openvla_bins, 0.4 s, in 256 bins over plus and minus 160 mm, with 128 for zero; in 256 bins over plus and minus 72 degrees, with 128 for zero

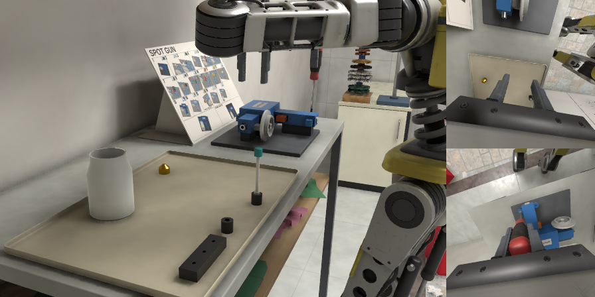R 272 -251 1309, 0 95 30, -45 27 -85, 29. L 70 -167 1048, -1 95 31, 89 16 -44, 46. Base. Camera 391, 1 -95 -31

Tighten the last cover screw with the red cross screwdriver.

127 130 129 127 204 153 44 128 128 128 128 128 128 106 128 128 128
